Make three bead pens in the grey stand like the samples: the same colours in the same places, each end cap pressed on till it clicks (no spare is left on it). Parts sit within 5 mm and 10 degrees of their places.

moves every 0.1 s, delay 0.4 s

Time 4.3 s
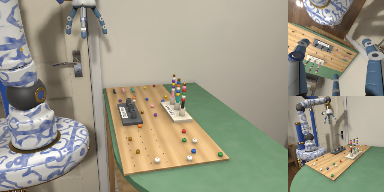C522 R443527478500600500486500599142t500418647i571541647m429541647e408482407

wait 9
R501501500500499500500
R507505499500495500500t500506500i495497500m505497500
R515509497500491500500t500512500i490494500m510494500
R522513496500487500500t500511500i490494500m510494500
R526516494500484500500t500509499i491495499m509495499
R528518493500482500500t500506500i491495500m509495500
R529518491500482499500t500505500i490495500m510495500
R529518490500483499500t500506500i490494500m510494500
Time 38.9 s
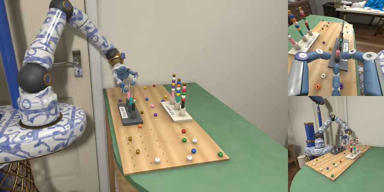C522 R481589493532545417411544489030t500477632i520511633m480512633e412506511

R504505504515511495500
R503505504514512496500
R503505504514512496500
R504505504514512496500
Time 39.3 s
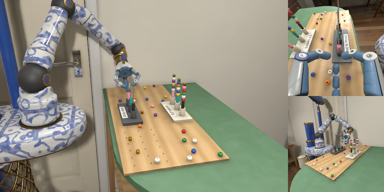C522 R483591495524559423414550511030t500477632i520511633m480512633e414504508

R504505504515512497500
R504505504515512497500
R503505504514512497500e504494491
R503505504514512497500e503495491
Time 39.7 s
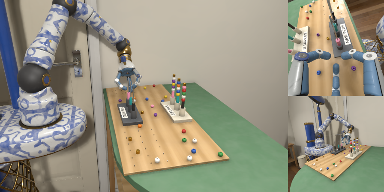C522 R484594498515574434423550539030t500477632i520511633m480512633e418501503

R504506504515512498500e505494489
R504506503515512498500
R503506503515512498500
R503507503515512498500
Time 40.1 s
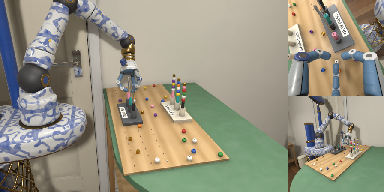C522 R485597500508586449434543561030t500477632i520511633m480512633e420499499

R503507502516511499500
R503507502516511500500
R503507502516511500500
R502508501515511499500
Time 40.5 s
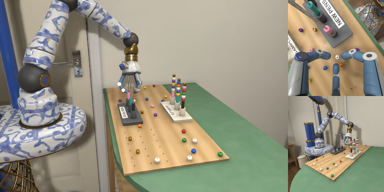C522 R487600502503594467447529580030t500477632i520511633m480512633e423497494

R501507500514509499500
R501506500512507500500
R501503499507504500500
hold
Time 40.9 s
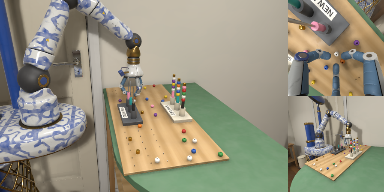C522 R488603504500599486460512591030t500477632i520511633m480512633e425495489

hold
hold
R500509500t500503500i497498500m502498500
R500517501t500505500i495497500m504497500
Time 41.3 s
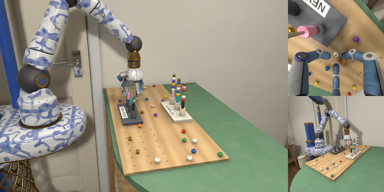C522 R488605504500600500468500595030t500477632i520511633m480512633e427493484

R500517501t500505500m504497500
R500512500t500504501i495497500m505498500
Rt500503501i495497500m505498500
Rt500503500i495497500m505498500
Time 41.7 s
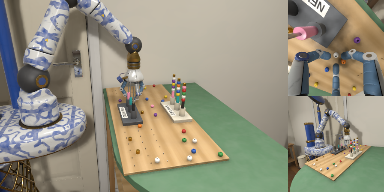C522 R488607504500600500468500595027t500478632i518511633m481511633e427493485

R500501499t500504500i495497500m504497500
R500500499t500505500i495497500m504497500
R500493500500501500500t500500499i499499499m501499499
R501485500500503500500t500501498i497498497m503498497
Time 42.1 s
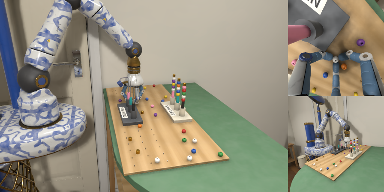C522 R488611504500600500468500595014t500484633i512507633m487508633e429495486

R500471499500508500500t500503496i495497495m505497495e485491493
R499459497500514500500m505498497e480488489
R498450496500518500500t500504498i496497497
R498447493500519500500i496497498m504498498
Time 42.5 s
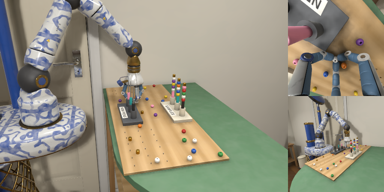C522 R488608504500600500470500595011t500485633i511506633m488507633e428494485

R497447487500520500500t500503499
R495449481500520500500
R492455473500520501500
R490465467500519501500
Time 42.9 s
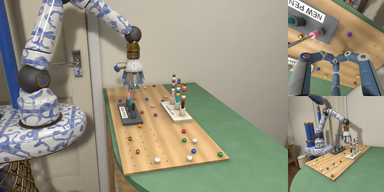C522 R488589502501600500492500600009t500486632i510506632m489507632e419488478

R491479469499515501500
R493491475499510501500
R496498487
hold
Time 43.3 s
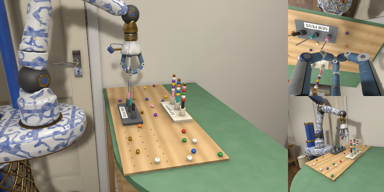C522 R485572494500600501517499598010t500486632i510506633m489507632e413484469

hold
hold
R501508500
R501515500
